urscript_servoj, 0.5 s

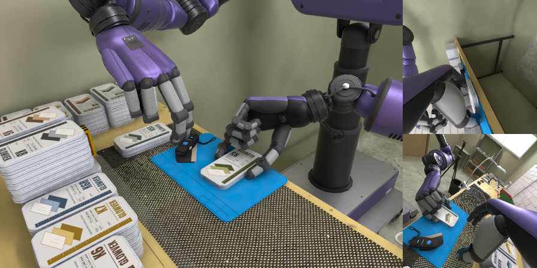R joints 75 4 -44 52 79 -91 -58, 876 -4 925, -3 1 -100, -11 99 2, 107, tips 27 15 218, 41 148 219, 11 149 219, -17 70 116, -37 68 105. L joints 34 39 -63 124 -4 -46 -21, 713 91 780, 88 8 -47, -9 100 0, 62, tips 24 -21 218, 25 -142 220, 11 -76 130, -18 -70 116, -37 -68 104. Torso joints 410. Camera 1185 604 1288, -49 -70 -51, -80 60 -6
servoj([1.3080, 0.0750, -0.7653, 0.9027, 1.3871, -1.5880, -1.0161]) # right
rq_move(93) # right
set_thumb([0.027, 0.015, 0.218]) # right
set_index([0.041, 0.148, 0.219]) # right
set_middle([0.011, 0.149, 0.219]) # right
set_ring([-0.017, 0.070, 0.116]) # right
set_little([-0.037, 0.068, 0.105]) # right
servoj([0.5920, 0.6799, -1.1065, 2.1662, -0.0646, -0.7977, -0.3607]) # left
rq_move(161) # left
set_thumb([0.024, -0.021, 0.218]) # left
set_index([0.025, -0.142, 0.220]) # left
set_middle([0.011, -0.076, 0.130]) # left
set_ring([-0.018, -0.070, 0.116]) # left
set_little([-0.037, -0.068, 0.104]) # left
set_torso([0.410])

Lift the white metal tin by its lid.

servoj([1.3091, 0.0742, -0.7654, 0.9006, 1.3871, -1.5880, -1.0169]) # right
rq_move(92) # right
set_ring([-0.017, 0.071, 0.116]) # right
set_little([-0.036, 0.068, 0.105]) # right
servoj([0.5921, 0.6816, -1.1065, 2.1627, -0.0599, -0.7932, -0.3591]) # left
rq_move(190) # left
set_thumb([0.028, -0.054, 0.214]) # left
set_index([0.030, -0.107, 0.214]) # left
set_middle([0.011, -0.076, 0.121]) # left
set_ring([-0.018, -0.070, 0.108]) # left
set_little([-0.036, -0.070, 0.098]) # left
